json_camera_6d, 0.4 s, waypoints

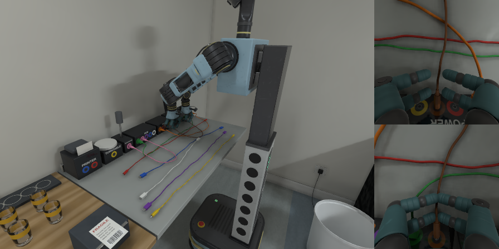R 3 -15 1425, 9 89 44, -51 42 -75, 0, tips 19 -4 110, 19 6 111, -19 9 109, -19 -9 109. L -92 32 1288, 3 93 36, -52 33 -79, 16, tips 19 16 109, 19 -16 109, -19 -16 109, -19 17 109. Base. Camera 566, 2 -92 -40
{"right": {"position": [0.003, -0.015, 1.425], "rotation": [0.852, 0.161, -0.497, -0.515, 0.421, -0.747], "gripper": 0.000, "thumb": [0.019, -0.004, 0.110], "index": [0.019, 0.006, 0.111], "middle": [-0.019, 0.009, 0.109], "ring": [-0.019, -0.009, 0.109]}, "left": {"position": [-0.092, 0.032, 1.288], "rotation": [0.854, 0.162, -0.494, -0.519, 0.325, -0.791], "gripper": 0.016, "thumb": [0.019, 0.016, 0.109], "index": [0.019, -0.016, 0.109], "middle": [-0.019, -0.016, 0.109], "ring": [-0.019, 0.017, 0.109]}, "base": [0.000, 0.000, 0.000]}

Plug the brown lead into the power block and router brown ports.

{"right": {"position": [0.001, -0.020, 1.425], "rotation": [0.853, 0.161, -0.497, -0.515, 0.421, -0.747], "gripper": 0.000, "thumb": [0.019, 0.004, 0.104], "index": [0.019, -0.005, 0.102], "middle": [-0.019, 0.000, 0.103], "ring": [-0.019, 0.000, 0.103]}, "left": {"position": [-0.092, 0.032, 1.288], "rotation": [0.854, 0.161, -0.494, -0.519, 0.325, -0.791], "gripper": 0.016, "thumb": [0.019, 0.016, 0.109], "index": [0.019, -0.016, 0.109], "middle": [-0.019, -0.016, 0.109], "ring": [-0.019, 0.017, 0.109]}, "base": [0.000, 0.000, 0.000]}
